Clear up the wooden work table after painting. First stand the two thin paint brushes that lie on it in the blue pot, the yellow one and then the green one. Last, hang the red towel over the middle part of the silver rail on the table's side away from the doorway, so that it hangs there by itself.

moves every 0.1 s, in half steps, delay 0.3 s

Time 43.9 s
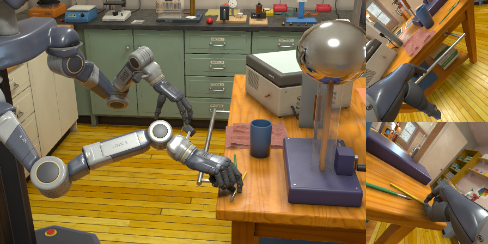C524 R535670522540590481581456462000t520558617i520576625m505533587r491535563l480535559e420653516 L494666638500600500406500534096t515512623i521394624m504394625r487393622l472396602e438665698

Rt495495501i501505499
Rt494494501
Rt495494501
hold
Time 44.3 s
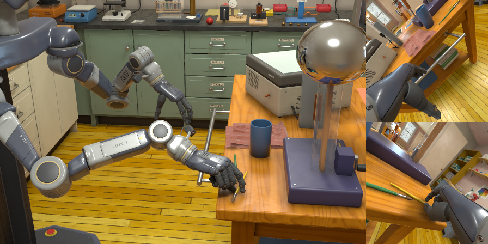C524 R535669522540590481581456462000t519558617i520584625m505533587r491535563l480535559e420653516 L494666638500600500406500534096t515512623i521394624m504394625r487393622l472396602e438665698

Rt496496502
Rt497499501
Rt498503499
R498496500t499504499
R498484498500500502500t500502500
R500472498501500504500t500499500
R505472497506498513500
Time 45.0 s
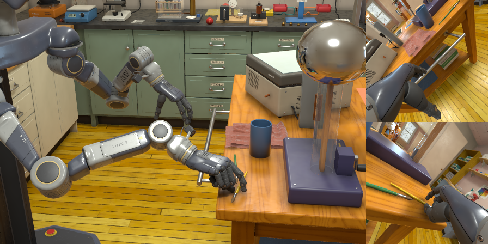C524 R535670522540590481581456462000t519558616i520587625m505533587r491535563l480535559e420653516 L494666638500600500406500534096t515512623i521394624m504394625r487393622l472396602e438665698

R509474496512496524500t499499500
R511476494513496531500i501500501
R511476494513496531500
R511478494515496531500
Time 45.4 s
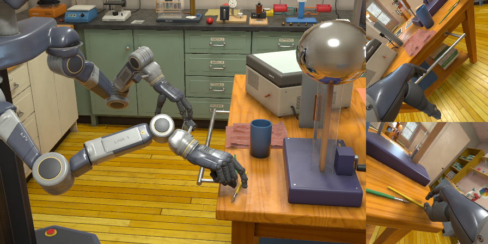C524 R536665522533593484585464461000t520558616i520587625m505533587r491535563l480535559e425646517 L494666638500600500406500534096t515512623i521394624m504394625r487393622l472396602e438665698

R509478494513498529500
R507482495510498522500
R503490496506498513500
R498496498503500507500
